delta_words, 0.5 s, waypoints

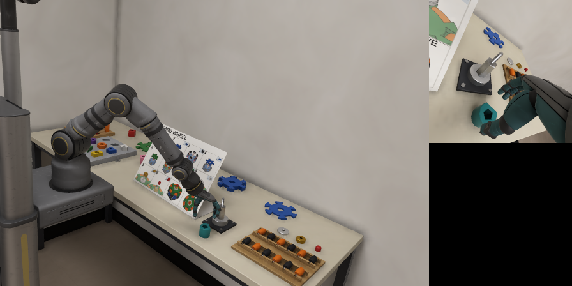R 55 714 1210, -1 100 0, 98 1 19, 60, tips 13 3 105, 18 76 106, 3 75 105. Base. Camera 1597, 4 33 94, 99 -13 0

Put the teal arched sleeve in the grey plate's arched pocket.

R right 4 down 17 near 11 tipaway 0 open 1t500500500i500500500m500500500 B500501500
